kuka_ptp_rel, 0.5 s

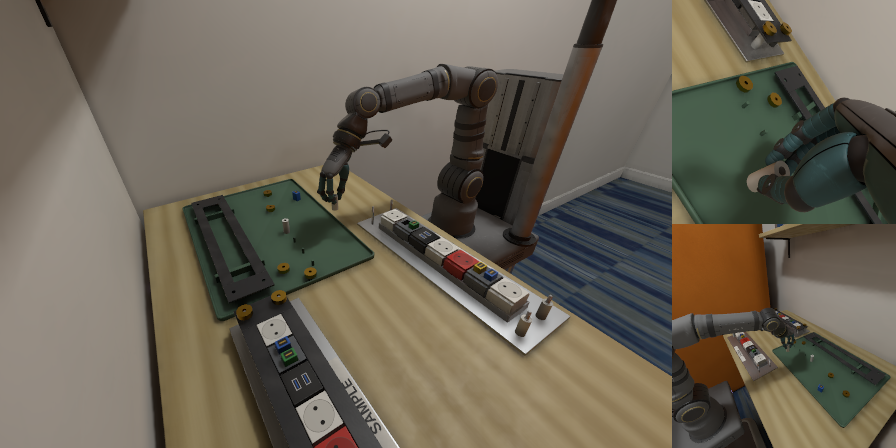R joints -1 -4 -8 102 17 49 -31, 483 -5 107, 1 0 -100, 96 27 1, 8, tips 13 29 104, 18 49 105, 3 50 105. Torso joints 356. Base. Camera 790 554 453, -40 -73 -55, -87 50 -3

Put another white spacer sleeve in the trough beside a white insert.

PTP_REL {A1 -2.09, A2 -12.68, A3 -3.26, A4 11.86, A5 4.58, A6 7.08, A7 -16.79}
GRIP(0.0)
